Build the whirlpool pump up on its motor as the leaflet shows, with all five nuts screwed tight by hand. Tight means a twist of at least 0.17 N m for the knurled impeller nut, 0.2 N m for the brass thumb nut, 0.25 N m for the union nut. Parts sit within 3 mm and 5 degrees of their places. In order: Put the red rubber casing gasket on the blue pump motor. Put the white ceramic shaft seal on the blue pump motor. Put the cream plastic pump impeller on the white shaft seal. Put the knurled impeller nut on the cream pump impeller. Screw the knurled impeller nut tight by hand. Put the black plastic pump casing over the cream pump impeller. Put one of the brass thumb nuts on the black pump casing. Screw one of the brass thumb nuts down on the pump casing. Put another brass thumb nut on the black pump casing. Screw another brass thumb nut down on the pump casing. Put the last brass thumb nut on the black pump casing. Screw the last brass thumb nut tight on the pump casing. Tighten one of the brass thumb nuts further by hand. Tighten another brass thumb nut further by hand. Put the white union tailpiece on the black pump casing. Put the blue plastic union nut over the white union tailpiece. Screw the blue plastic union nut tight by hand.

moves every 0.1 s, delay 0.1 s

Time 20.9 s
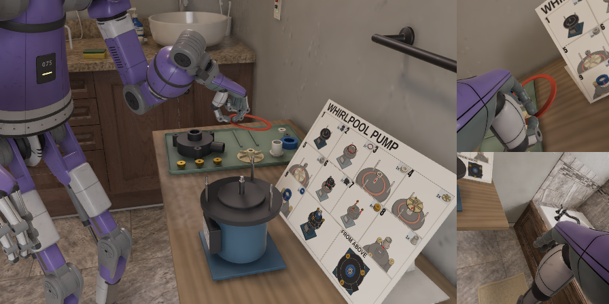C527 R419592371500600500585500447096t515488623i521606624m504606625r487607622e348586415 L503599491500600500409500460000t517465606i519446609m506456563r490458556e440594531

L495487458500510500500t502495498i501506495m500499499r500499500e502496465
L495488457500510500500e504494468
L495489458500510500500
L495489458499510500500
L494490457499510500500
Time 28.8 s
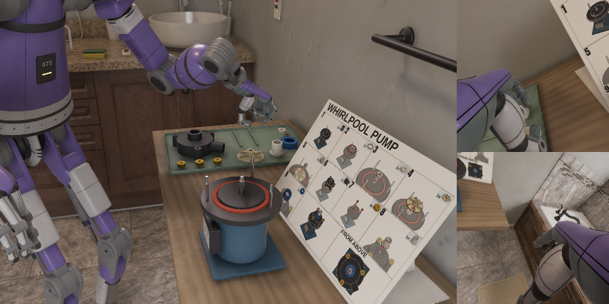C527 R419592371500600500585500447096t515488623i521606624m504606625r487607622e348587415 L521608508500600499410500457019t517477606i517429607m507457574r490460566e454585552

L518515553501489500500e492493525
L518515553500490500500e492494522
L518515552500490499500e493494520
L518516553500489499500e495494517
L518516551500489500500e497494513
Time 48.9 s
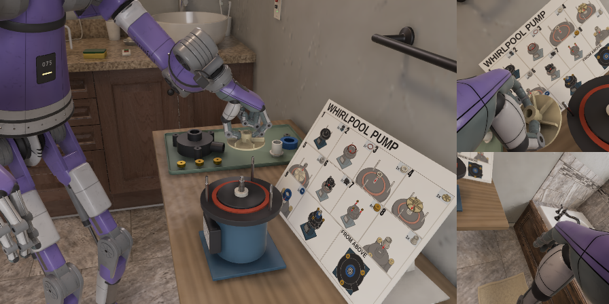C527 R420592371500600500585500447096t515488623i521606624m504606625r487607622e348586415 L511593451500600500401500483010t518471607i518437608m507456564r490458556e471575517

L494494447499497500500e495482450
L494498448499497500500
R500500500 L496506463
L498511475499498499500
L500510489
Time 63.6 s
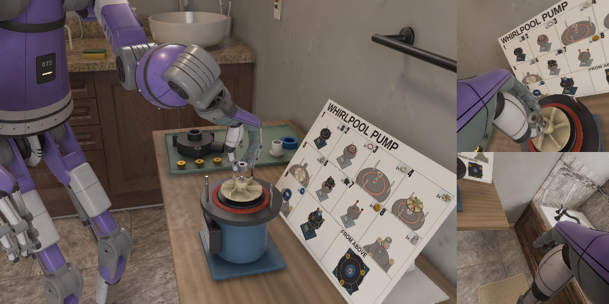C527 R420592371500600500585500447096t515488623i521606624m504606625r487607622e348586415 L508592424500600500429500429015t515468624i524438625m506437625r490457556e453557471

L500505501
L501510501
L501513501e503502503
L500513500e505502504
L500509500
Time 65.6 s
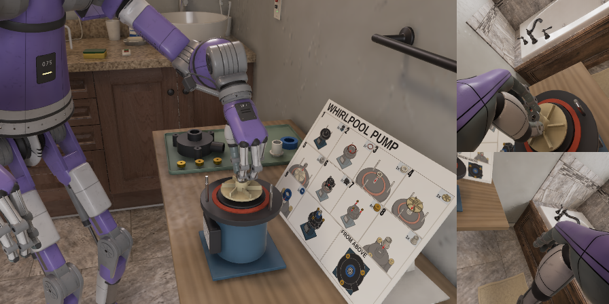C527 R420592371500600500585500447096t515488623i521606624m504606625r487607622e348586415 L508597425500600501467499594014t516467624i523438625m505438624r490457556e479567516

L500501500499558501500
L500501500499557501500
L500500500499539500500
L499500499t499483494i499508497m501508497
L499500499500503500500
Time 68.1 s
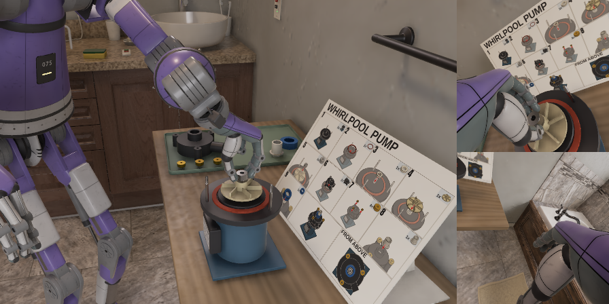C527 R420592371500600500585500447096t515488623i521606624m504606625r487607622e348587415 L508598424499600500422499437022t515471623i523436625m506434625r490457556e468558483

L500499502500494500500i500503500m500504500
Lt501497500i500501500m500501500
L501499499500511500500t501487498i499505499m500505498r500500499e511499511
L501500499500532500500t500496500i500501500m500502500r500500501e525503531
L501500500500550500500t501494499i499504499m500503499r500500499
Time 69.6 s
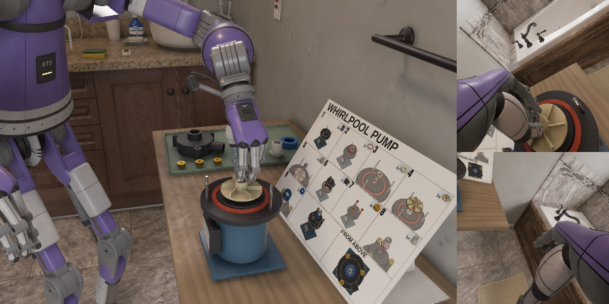C527 R420592371500600500585500447096t515488623i521606624m504606625r487607622e348586415 L508597425500600501471499596014t516469624i524440625m506439625r490459557e491548521

L502501501499548500500t499490497i499506498
L502501501500548501500t499491497m501506497r500498499
L501501501500543500500t499494499i499504499m500504499r500499500
L501501501499525500500t500499500i500501500m500501500r500501501
L501501501500502500500t500501500i500499500m499499500
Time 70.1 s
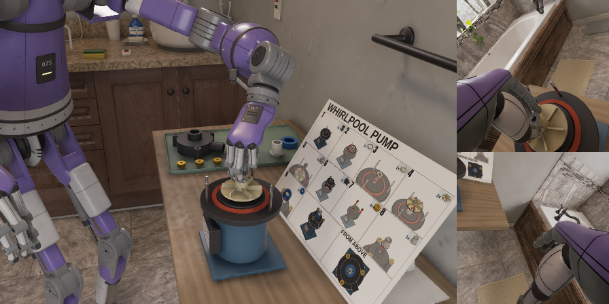C527 R419592371500600500585500447096t515488623i521606624m504606625r487607622e348586415 L508597425500600500547500588015t516470624i524440625m506439625r490457556e490545511

L502501501500476500500t500501500i500499500m500498500
L501501501500460500500t499502500i500498500m500498500e507501533
L500500500500453500500t500503500i499498500m500498500
L501499500500453500500i499497500m500496500e502503520
L500500500500452500500i499498499
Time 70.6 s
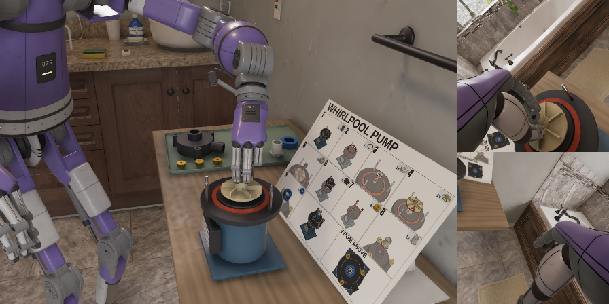C527 R420592371500600500585500447096t515488623i521606624m504606625r487607622e348586415 L508598425500600501497499600022t516473624i524436626m505436626r490459557e492545519

L500500500499451500500i500498499m500498500
L500499499499449499500
L500499498500446499500
L500500498500443500500t499500500i500499501m500499500r500501504
L500500499500441500500r500501505e484509456
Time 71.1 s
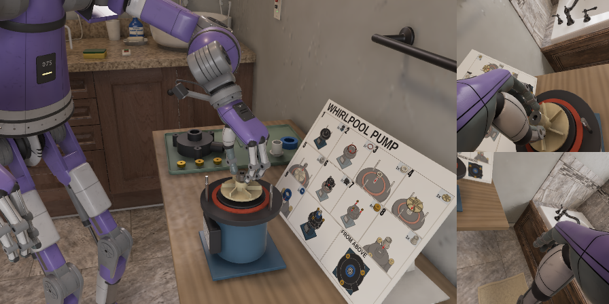C527 R420592371500600500585500447096t515488623i521606624m504606625r487607622e348586415 L508597425500600500420500559025t516474624i523434625m505433626r490459557e489551518

L500500500501442500500m501499500r500501506
L500499500501441499500r500500505
L499500500501441500500e472497444
L498501500502442500500r500500502
L498500500502448500500t500497500i500504500m500504500r500500502e475476449
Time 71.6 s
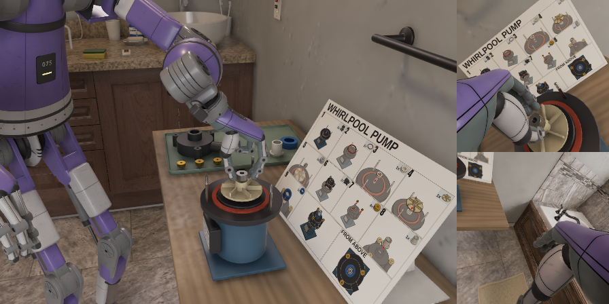C527 R420592371500600500585500447096t515488623i521606624m504606625r487607622e348586415 L509597425500600499408499462027t515474624i523433626m506432626r490460565e479554494

L498501500501467500500t500495500i500507500m500506500r500500501
L500498500501487500500t500495500m500506499e497485487
L499500501t500497499i500502499m500501499
L500499500500504500500t501490497i500503498m500503498r500500498e506495504
L501500500500523500500t502484495i499506497m499505497r500500497e520497523
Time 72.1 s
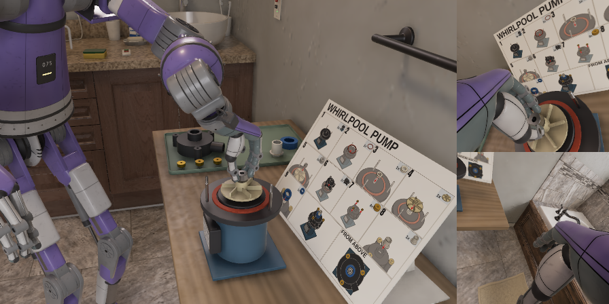C527 R420592371500600500585500447096t515488623i521606624m504606625r487607622e348587415 L508597425500600500429500430019t515472624i523438625m506437625r490460566e472546480

L501500501500543500500t502480493i499509496m499508496r500500497
L501500502500555500500t502478492i498509497m500509496r500500497e535500552
L501500502500557501500t501477491r500500497
L501500501500558501500t500476491i498510497m500509497r500500497
L501500501500559500500r500500497
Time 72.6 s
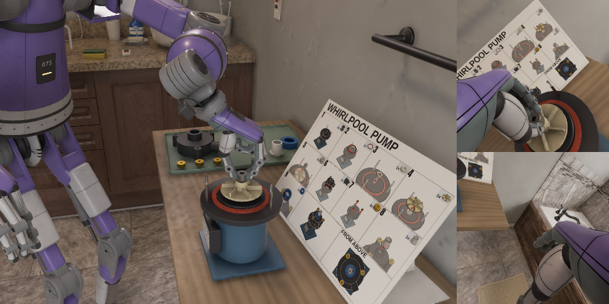C527 R419592371500600500585500447096t515488623i521606624m504606625r487607622e348587415 L508598424500600500400500501014t517469624i523440624m506439624r490460561e485546498

L501500501500560500500t499477492r500499497
L501500501500559500500t499479493i499509497m500508497
L501501501500554501500t498482494i499508498m500507497r500499498
L501501501500552501500t498484494i499507498r500499498e507487520
L501501501499549501500t497486495m500506497
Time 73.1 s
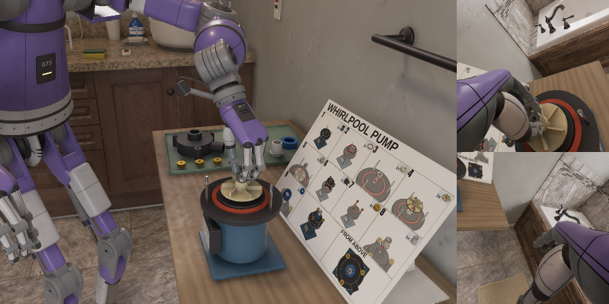C527 R419592371500600500585500447096t515488623i521606624m504606625r487607622e348587415 L508598425500600501447499585014t516468624i524440625m506439624r490458557e493543519

L502501501499544500500t497487496i499506498r500499499
L502500501499542500500
L502500501500543500500t498486496
L502501500500545500500
L501501500499541500500
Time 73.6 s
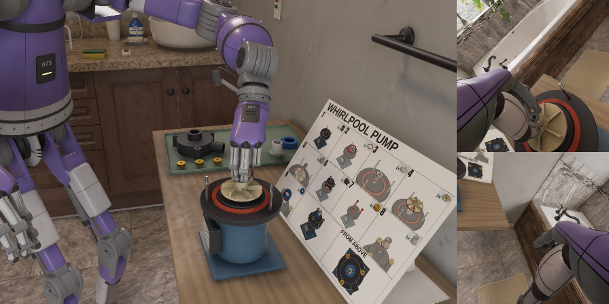C527 R419592371500600500585500447096t515488623i521606624m504606625r487607622e348587415 L508598425500600501522499598014t515468624i524439625m506438624r490457556e493540518

L501500500499524501500
hold
hold
hold
Lt499492498i499504499m500504499
L501500500500497499500t500499500i500501500m500501500
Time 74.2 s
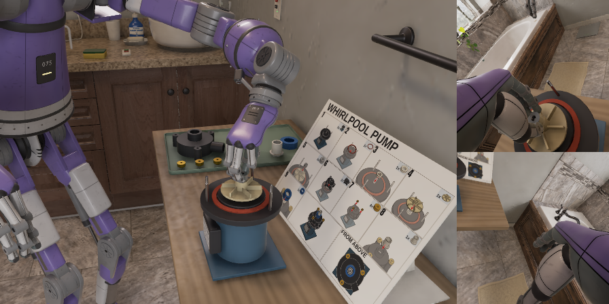C527 R419592371500600500585500447096t515488623i521606624m504606625r487607622e348586415 L508598425499600500549500587014t515468624i524440625m506438624r490457556e491542509

L501501500500482499500t500501500i500499500m500499500
L501501500500465500500t500501500i500498500m500498500e508494529
L501501500500457500500t500501500i500498500m500498500
L500500500500456500500t500502500i500498500m500498500e506493522
L499500500499457500500t500503500m500498500
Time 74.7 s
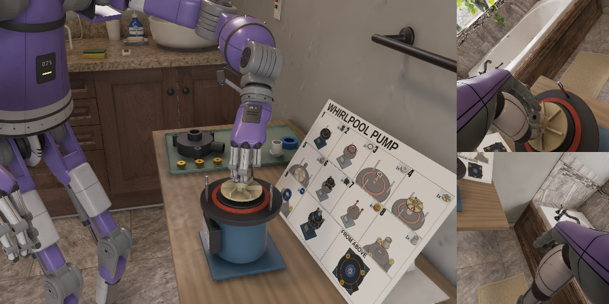C527 R420592371500600500585500447096t515488623i521606624m504606625r487607622e348586415 L508598425500600501512499599019t515470624i525436625m506436625r490457556e493539518

L499500500499457500500i499499500m500499500
L500498499499455500500
L500500499500452500500
L500500499500448500500i500498500r500501504
L500500499500444499500m500499500r500501505
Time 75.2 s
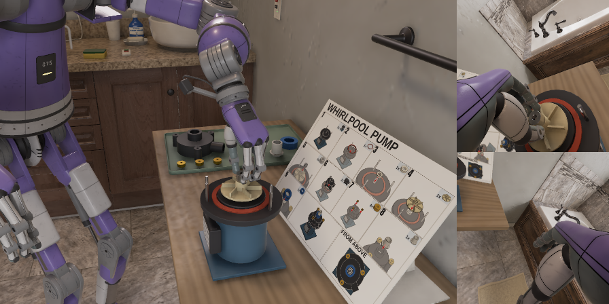C527 R420592371500600500585500447096t515488623i521606624m504606625r487607622e348587415 L508598425499600500438499579024t515473624i524435625m506434625r490457556e493541520

L500500499500441499500t500501500r500501505e485509456
L500500499501441500500r500501505
L500500500501440500500m500499501r500501505
L499502501501442500500
L499501500501443500500e468496446
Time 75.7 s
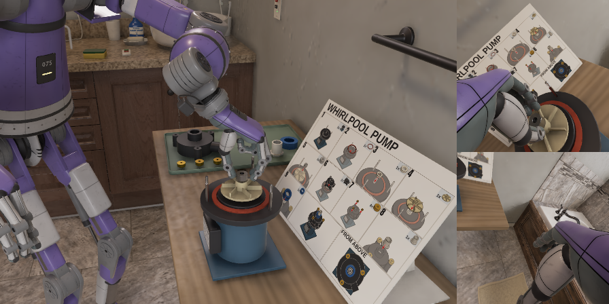C527 R420592371500600500585500447096t515488623i521606624m504606625r487607622e348587415 L509597425499600499401499489026t515474624i524433625m506433625r490459564e485547498

L498501500502449501500t500496500i500504500m500503500r500500501e470485450
L498500500502468500500t500495500i500505500m500506500
L498500501t500495500i500505500e494491487
Lt500497499i499502499m500501499e502493499
L501499501500506500500t501489497i499504498m500504497r500500498
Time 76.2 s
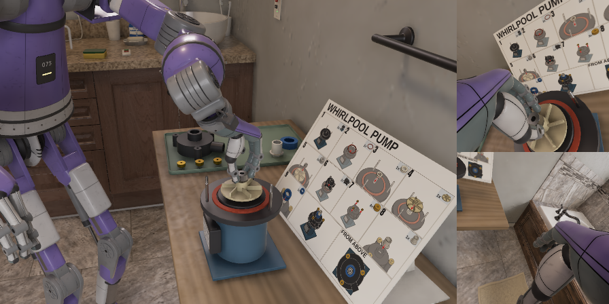C527 R419592371500600500585500447096t515488623i521606624m504606625r487607622e348587415 L508598424500600500430500429019t515471624i524437626m506437626r490459566e474543480

L501500500500525500500t501481493i499508497m500508496r500500497e521493523
L501500500500545500500t502477492i499510497m500509496
L501500502500556501500t502476491i498510497m500510496r500500497
L501500502500559501500t501475491i498510497m499511496r500500497
L501500502500558500500t500476491i498509497m499510496
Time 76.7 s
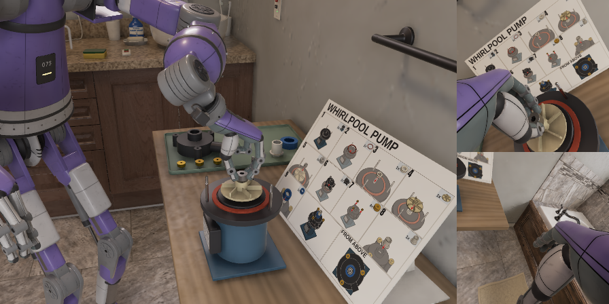C527 R419592371500600500585500447096t515488623i521606624m504606625r487607622e348587415 L508598424500600500403500474014t517469624i524441624m506439624r490459562e485540493

L501500502500559500500t499477492m500508497r500500497e520491550
L501500502500559500500t498480493i499508497m500507497
L501500502500557501500t498482494i499507498m500506498r500499497
L501501502500553501500t497484495i499506498e509489529
L501501502499548501500t497486495i499506498m500506498r500499498
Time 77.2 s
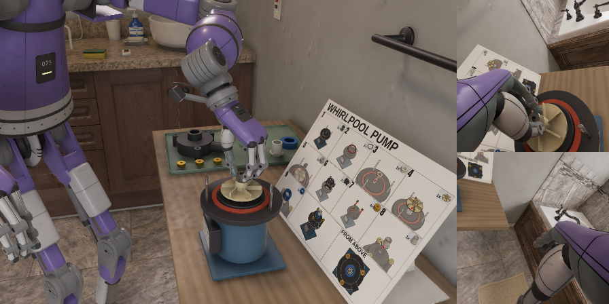C527 R419592371500600500585500447096t515488623i521606624m504606625r487607622e348586415 L508598424500600501427499569014t518468624i524440625m506439624r490459558e494536516

L501501501499544500500t497488496i499505498m500505498r500499499
L502501501499541500500t497489496
L502500501500539500500t497488496r500499499
L502500501500539500500t497485495i498507498m500507497
L502500500499541500500t497484495i498508498m500508497
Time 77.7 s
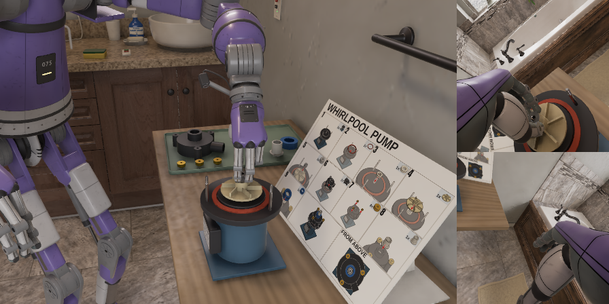C527 R419592371500600500585500447096t515488623i521606624m504606625r487607622e348587415 L508598425500600501495499600014t517468624i524439625m505438625r490457556e495534520

L502500500499542500500t498485495e489518471
L501500500499532500500t499493498i500503499m500504499
Lt500501500i500500499m500499500
L502501500500491500500t500501500i500499500
L502501500501471500500t499502500i500498500m500498500
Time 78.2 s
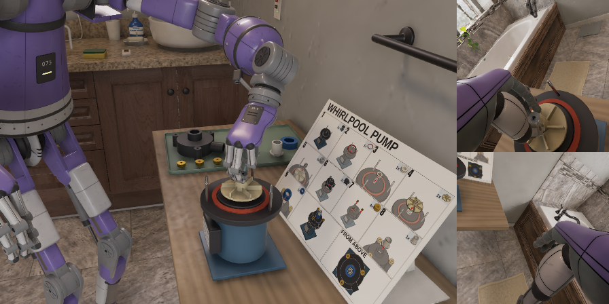C527 R420592371500600500585500447096t515488623i521606624m504606625r487607622e348586415 L508598425500600500549500587016t518469624i524439625m505438625r490457555e492540510

L501501500500460500500t499502500i500498500m500498500
L500500500500458500500i500498500m500498500
L499499500499458500500m500498500
L499499499499459500500
L499500499499458500500
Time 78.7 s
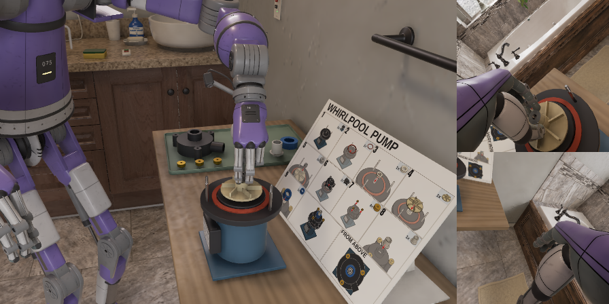C527 R420592371500600500585500447096t515488623i521606624m504606625r487607622e348586415 L508598425500600501488499599022t517472624i524435625m505434625r490457555e495536521

L500499499500456500500t499501500i500499500m500499500r500502505
L501499499500451500500t499502500r500501505
L501500499500447500500t499502500i500498500m501499500r500501505e493510471
L500501499500443499500r500501506
L500500500501441499500
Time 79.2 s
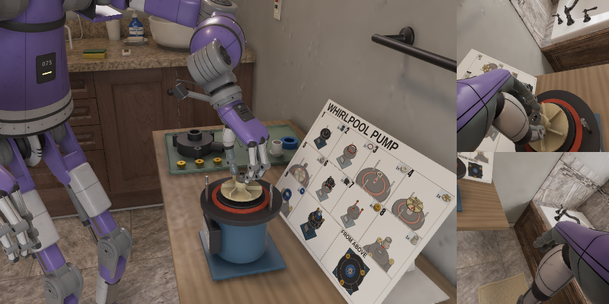C527 R420592371500600500585500447096t515488623i521606624m504606625r487607622e348586415 L508598425499600500420499560025t516473624i524433625m506433625r490458560e493539515

L500499500501441500500r500501504e479508450
L499500500501441500500t499500500
L499500500501441500500
L498501501501443500500e466496447
L498502501502455501500t500499500i500504500m500504500e472488456
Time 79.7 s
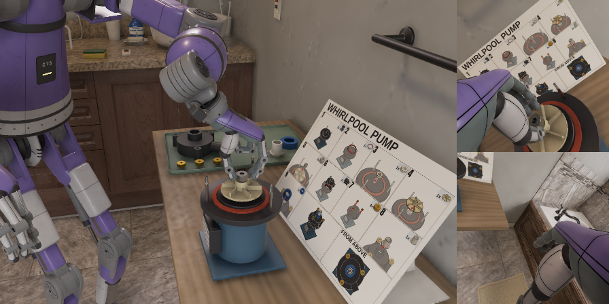C527 R420592371500600500585500447096t515488623i521606624m504606625r487607622e348587415 L509597424500600499407500463026t515474624i524432625m506433625r490460566e482544491

L499500500501476500500t500501500
L499501501t500501500i500505500m500504500
L499499501500500500500t500499500i499500500m500499500e501494499
L500500500501513500500t501491499i499503499m500502499r500500499e510494510
L501500499500534500500t500499500i500502500m500502500r500499500
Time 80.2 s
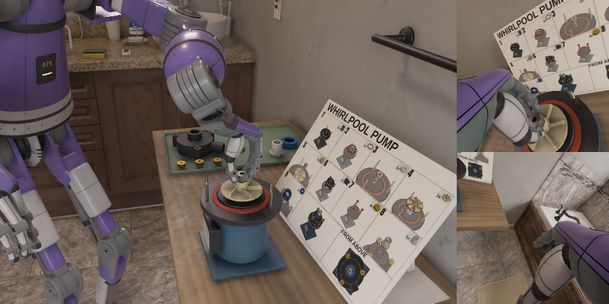C527 R420592371500600500585500447096t515488623i521606624m504606625r487607622e348587415 L508598425500600500430500429022t515474624i524437625m506437625r490460566e476540480

L500501501500550500500t500496500r500500501
L500500502500557501500t500492498i500502499m500503499r500500499
L500500501500559501500t501481494i499507497m499507496r500500497
L500500500500559500500t502475491i498510496m499510495
L501500501500559500500t501477492r500500497e518489548
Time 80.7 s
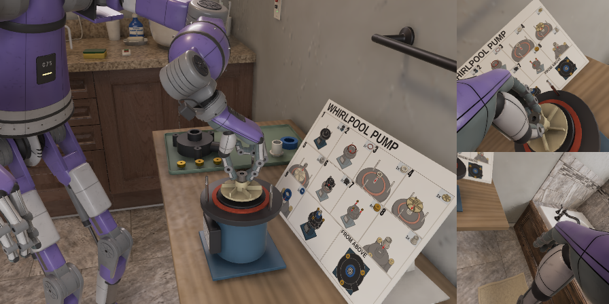C527 R420592371500600500585500447096t515488623i521606624m504606625r487607622e348587415 L508598425500600500400500502015t516469624i524439624m506439624r490460565e489538500

L501499501500559501500t501477491i498511496m500510496r500500497
L501499501499556501500
L501500501499550501500t500479492r500500497e507490525
L501500501499545500500t500481493i498510497m500509496
L501500500499541500500t499482494r500499497
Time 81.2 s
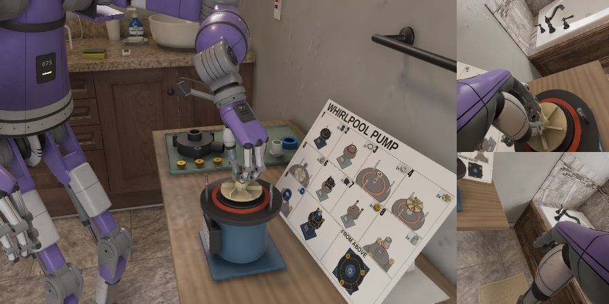C527 R420592371500600500585500447096t515488623i521606624m504606625r487607622e348586415 L508598425500600501446499584013t517467623i524439624m506439624r490460560e495533519

L501500500499539500500t499483494m500509497
L501500500500538500500t499485495i499509497m500508497r500499498
L502500500500539500500r500499499
L502499500500542501500t499486495e491521478
L501499500499540501500i498508497m500507497r499499499
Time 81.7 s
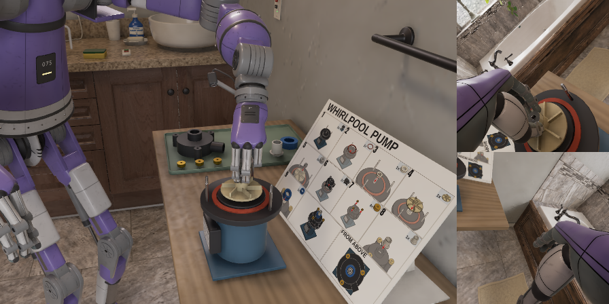C527 R419592371500600500585500447096t515488623i521606624m504606625r487607622e348586415 L508598425501600501513499599014t516468624i524439625m506439624r490458557e495534518

L500500500499526501500t499486496i498508498
hold
L500499500500502500500t499484495i498508497m499508497
hold
Lt500489497i499506498m500506498
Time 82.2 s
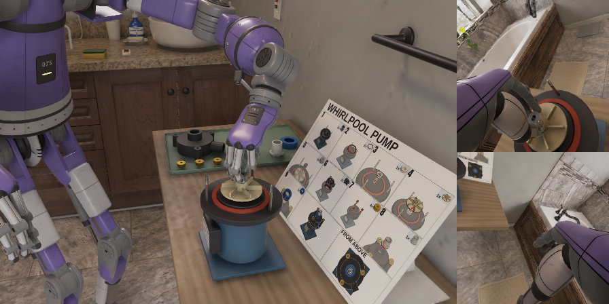C527 R420592371500600500585500447096t515488623i521606624m504606625r487607622e348587415 L508598425500600500549500587014t515468624i523439625m506439625r489457556e492539510

Lt500496499i500502500m501502499
L501500500500497500500t500501500i500499500m501499500
L501500500501482500500t500501500i500499500m500499500
L501500500501466500500t500502500i500498500m500498500
L501500501500458499500t500502500i500498500m500498500
L500500501499459500500t500503500i500498500m500497500e505494522
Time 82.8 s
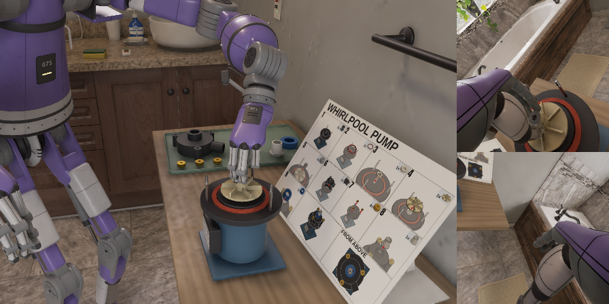C527 R420592371500600500585500447096t515488623i521606624m504606625r487607622e348587415 L508598425500600501520499598020t515471624i524436625m506436625r489457556e493538515

L498500500499459501500t500502500
L499500499500459501500t500501500i500499500
L500500499500457500500i500498500m500499500r500501503
L500500499500454499500m500499500r500501505
L500500499500450499500t500501500r501501505
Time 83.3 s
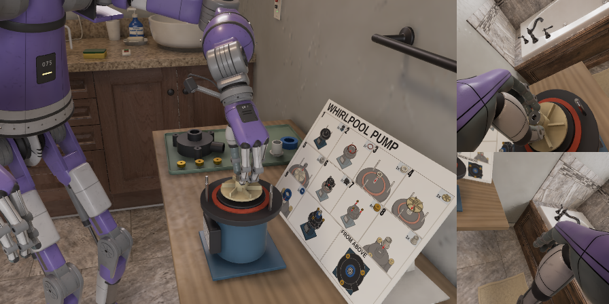C527 R420592371500600500585500447096t515488623i521606624m504606625r487607622e348586415 L508598425499600501449499586025t515473624i524433625m506434625r489458557e495537521

L501500499500445499500m500499500r501501505
L501500499500441500500r500501505e487511459
L500500500500441500500r500501504
L500500500501440499500
L499500501502440500500e472506446
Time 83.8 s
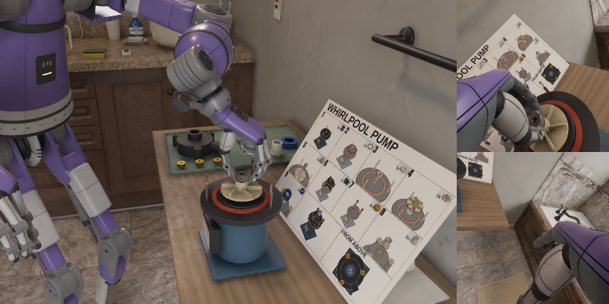C527 R420592371500600500585500447096t515488623i521606624m504606625r487607622e348587415 L509598425499600499400500507026t515474624i524433625m506432625r490460565e489542505

L499501500502442500500
L499501500501445500500t500499500i500501500m500501500e467491448
L497501501501462501500t500496500i500505500m500504500
L498499501501483500500t500496500m500504500e490490483
Lt500496500i500505500m500505500
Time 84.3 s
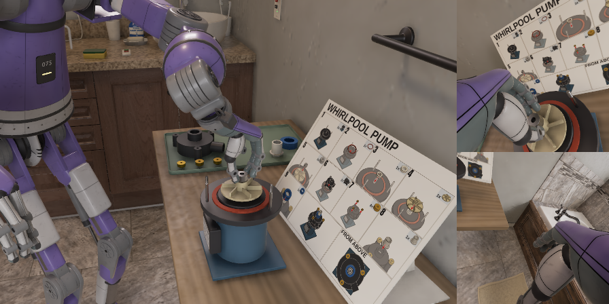C527 R420592370500600500585500447096t515488623i521606624m504606625r487607622e348586415 L508598424500600499429499430022t515472624i524436625m506435625r490460566e476542481

L500500501501502500500t500499500i500501500m499500500
L500500501500519500500t500492498i499503499m500503499r500500499
L501500500500540500500t501484495i498507497m500506497r500500497
L501501501500554500500t501487496i499505498m500505498e533497548
L501501502500558500500t500485495i499505498m500505497r500500497
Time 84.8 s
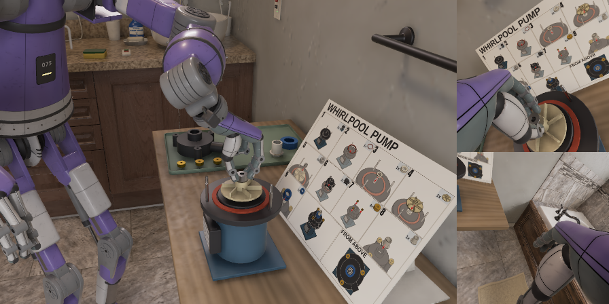C527 R419592371500600500585500447096t515488623i521606624m504606625r487607622e348587415 L508598424500600500409500458015t516469624i523440624m506438624r490460564e480541487

L501500502500559501500t500482494i499506498m500506497r500500497
L501500501500558501500t500479492i499508497m500507497e523490550
L501500501500560500500t500476491i499510497m499509497r500500497
L501500501500559500500e514487542
L501500501500554500500t499478492r500499497
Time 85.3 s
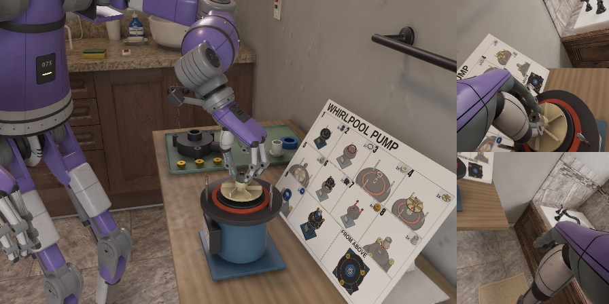C527 R419592371500600500585500447096t515488623i521606624m504606625r487607622e348587415 L508598425500600501417500556014t517468623i524440625m506439624r490460559e493537511

L501501501500551501500t499480492m500508496
L501501501499546501500t498483494i498509497m501507497
L502500501499542501500t498484494i498508497r500499499
L502500500499539500500t498485495m500507497
L502500500500538500500i498508497r500499499
